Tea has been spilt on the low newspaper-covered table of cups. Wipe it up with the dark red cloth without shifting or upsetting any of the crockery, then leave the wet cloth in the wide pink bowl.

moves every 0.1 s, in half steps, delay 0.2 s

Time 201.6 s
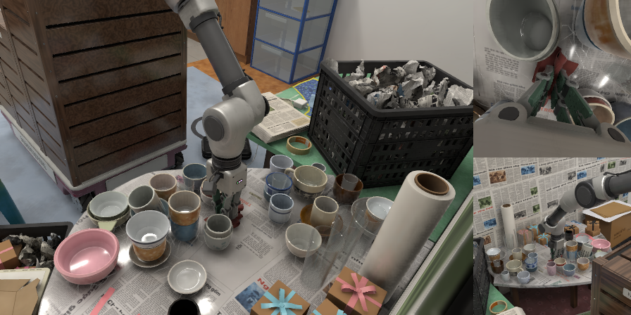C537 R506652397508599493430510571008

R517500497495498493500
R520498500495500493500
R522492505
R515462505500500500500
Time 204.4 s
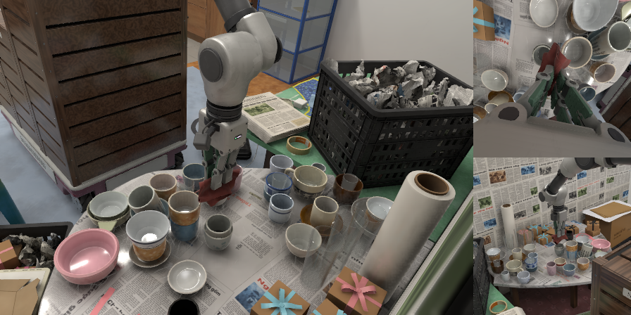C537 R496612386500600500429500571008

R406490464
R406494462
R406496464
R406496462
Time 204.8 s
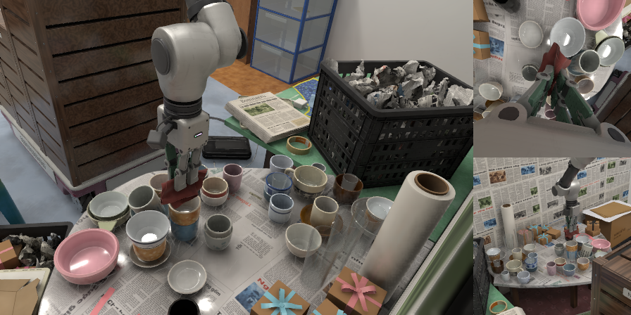C537 R477611379500600500429500571008

R404496463
R406498464
R406498464
R409502464
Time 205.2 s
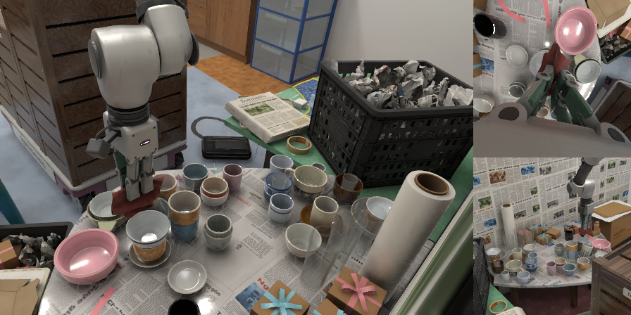C537 R457611370500600500429500571008

R419520468
R434544474
R458564485
R483572494
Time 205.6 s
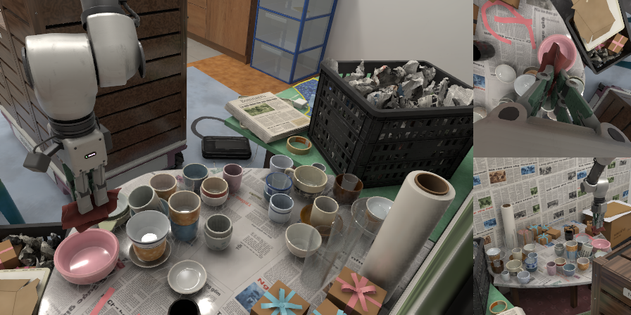C537 R441614364500600500429500571008

R496570501
R500558502
R502532502
hold
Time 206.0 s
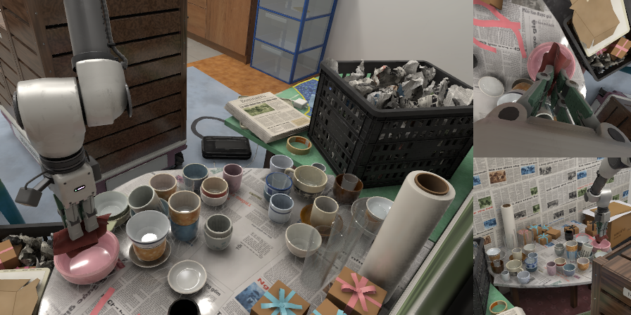C537 R437631362500600500429499571008

hold
hold
R500496502
hold
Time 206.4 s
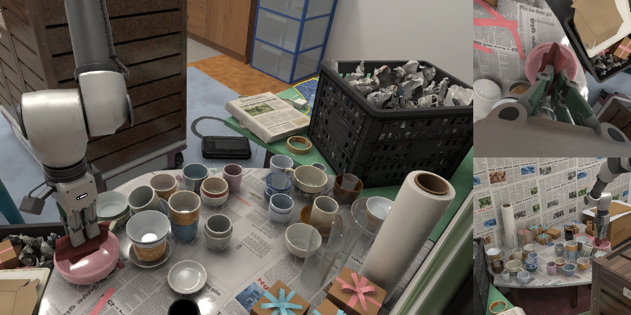C537 R437633362500600500429500571008

hold
R502520502
R502544502
R499556504
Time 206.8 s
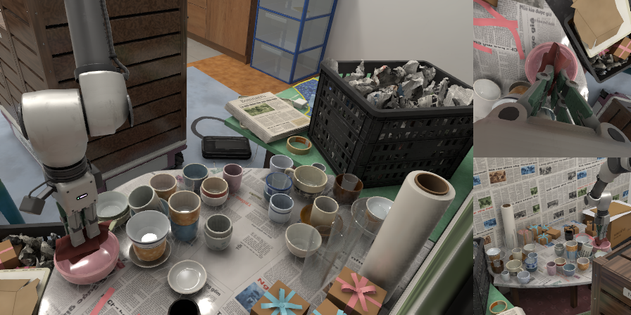C537 R437634362500600500429500571008

R500548502
R500542502
R500534502498500500526
R500518502
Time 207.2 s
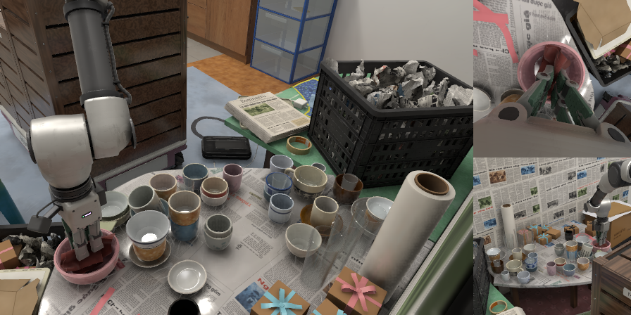C537 R437646362500600500429500571008

R500504502
hold
hold
hold
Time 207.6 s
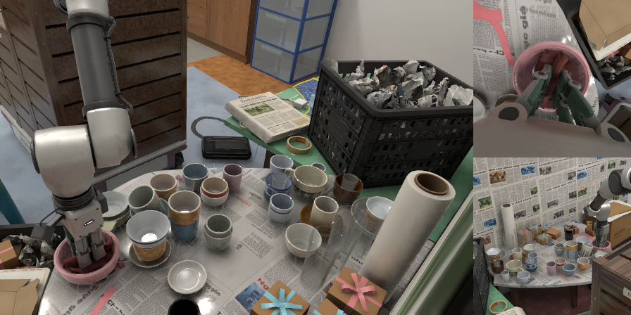C537 R437649362500600500429500571032

R500492502500500500505
R500478502
R502462500500500500505
R502444500
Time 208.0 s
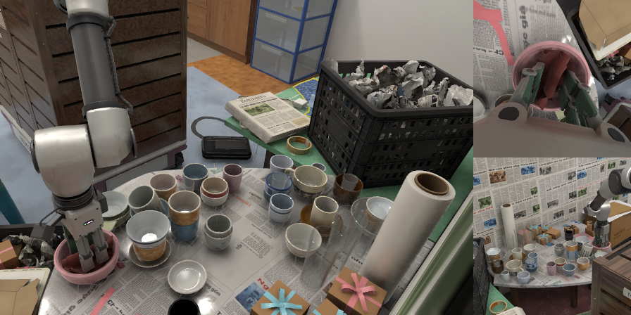C537 R437647363500600500429500571039

R500434502500500500506
R500418502
R500408502502500500536
R500402500
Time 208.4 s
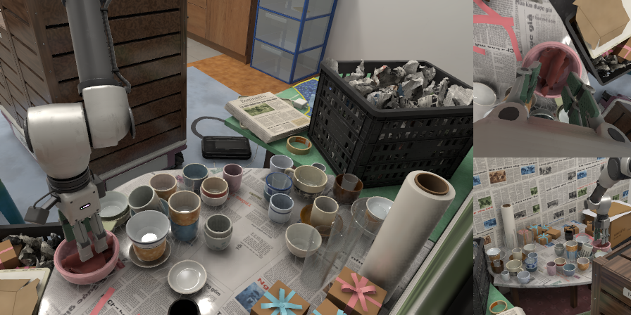C537 R437634363500600499429500571050

R500406500500500500540
R500414500500500500528
R502430502
R500458502
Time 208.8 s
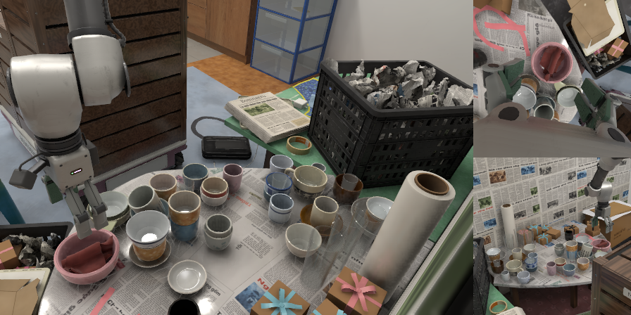C537 R437615362500600499429501571111

hold
R500496502
hold
hold
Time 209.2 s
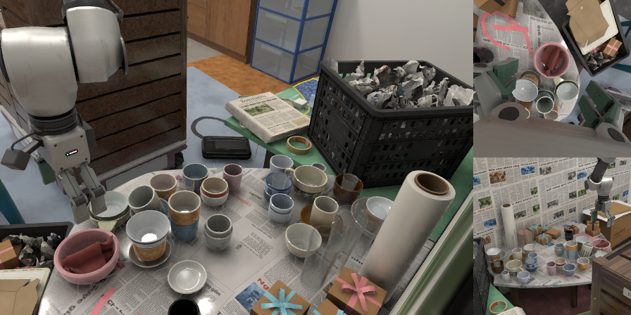C537 R437611362500600500429500571112

hold
hold
hold
hold
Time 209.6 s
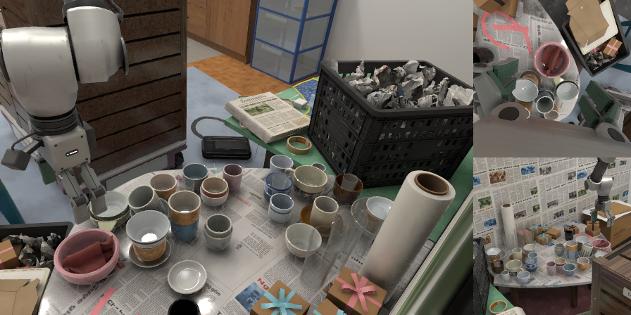C537 R437611362500600500429500571112

hold
hold
hold
hold
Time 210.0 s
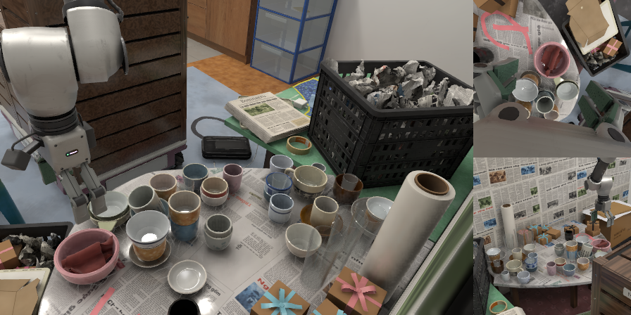C537 R437611362500600500429500571112

hold
hold
hold
hold
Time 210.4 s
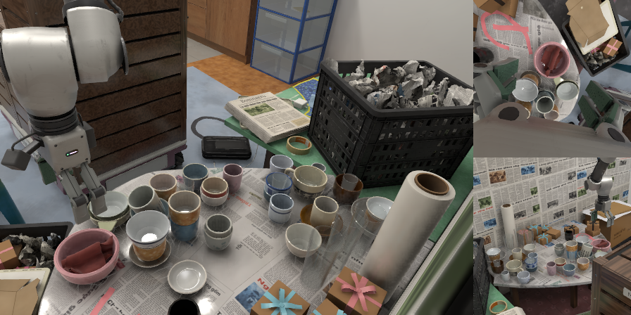C537 R437611362500600500429500571112

hold
hold
hold
hold
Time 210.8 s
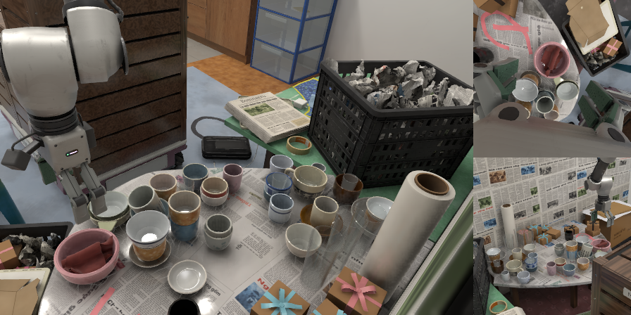C537 R437611362500600500429500571112

done
